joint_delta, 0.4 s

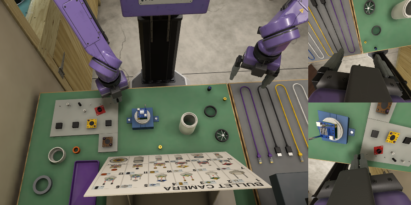R joints 143 16 16 119 -31 -39 29, 430 -200 76, 0 0 -100, 36 -93 0, 8. L joints 145 52 35 119 -42 -84 48, 440 252 174, 0 0 -100, -39 -92 0, 94. Torso joints 766. Base. Camera 833 -86 796, -46 3 -89, 6 100 0

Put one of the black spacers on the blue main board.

R538315541381813418937497 L499500500500499501500500 B500500500
